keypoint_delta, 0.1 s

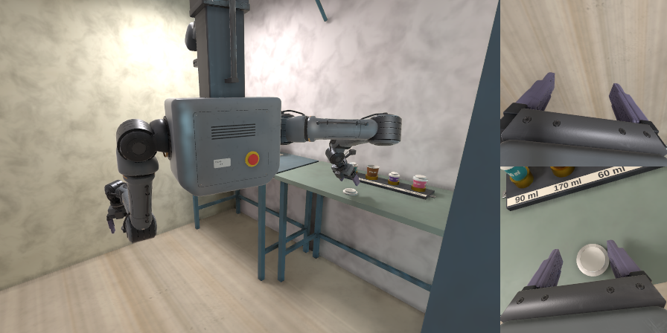R 502 432 1220, 55 74 40, 58 0 -81, 77. L -606 622 1089, 2 100 9, 96 -4 27, 94. Base. Camera 1299, 0 28 96, 100 1 0

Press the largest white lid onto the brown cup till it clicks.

R494510484502501500501500498 L500500500 B500500500
